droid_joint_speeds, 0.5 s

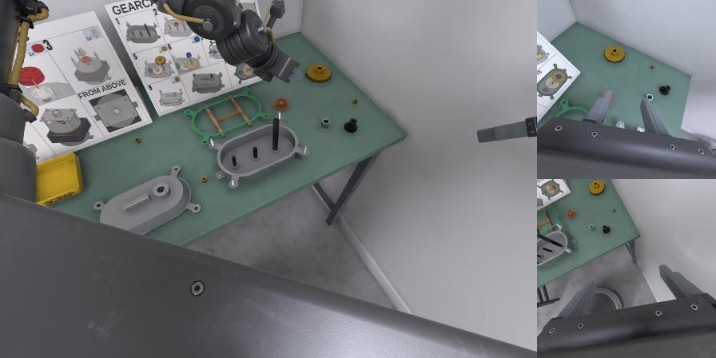R joints -24 134 24 132 -33 2 -46, 486 -299 287, 45 25 -86, 49 -87 0, 110. L joints 110 26 -125 106 -31 -24 -47, 657 116 189, 64 -32 -70, -49 -87 -4, 51. Torso joints 763. Base. Head 16 60. Camera 115 19 592, 48 14 -87, 27 -96 0

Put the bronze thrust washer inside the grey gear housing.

[-0.04, 0.01, 0.04, -0.02, -0.03, 0.01, 0.03, 0.00, -0.43, -0.31, 0.04, -0.95, -0.24, 0.49, 0.04, 0.54, 0.000, 0.000, 0.000, 0.000, 0.00, 0.00]
